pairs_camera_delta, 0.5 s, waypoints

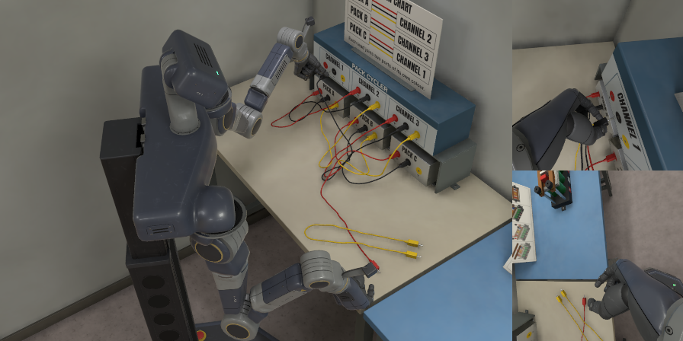R 273 267 1491, 47 -24 85, 29 95 11, 13, tips 15 27 124, 15 67 125, 6 43 74, -10 41 66, -22 39 60. L 231 -335 2129, 78 50 38, 40 8 -91, 3, tips 16 -33 124, 17 -57 125, 7 -45 62, -10 -43 56, -22 -42 51. Base. Camera 2266, -6 -72 -69

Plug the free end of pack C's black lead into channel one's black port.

R: rotation rx=+0.1 ry=+0.0 rz=+0.0 grip=+1 thumb thumb_x=+0 thumb_y=+0 thumb_z=+0 index index_x=+0 index_y=+0 index_z=+0 middle middle_x=+0 middle_y=+0 middle_z=+0 ring ring_x=+0 ring_y=+0 ring_z=+0 little little_x=+0 little_y=+0 little_z=+0 | L: position x=+2 y=+0 z=+2 rotation rx=-0.2 ry=+0.3 rz=+1.9 grip=-3 thumb thumb_x=+1 thumb_y=-13 thumb_z=-4 index index_x=+2 index_y=+11 index_z=-4 middle middle_x=+0 middle_y=+0 middle_z=+0 ring ring_x=+0 ring_y=+0 ring_z=+0 little little_x=+0 little_y=+0 little_z=+0 | base forward=+0 left=+0 turn_left=+0.0
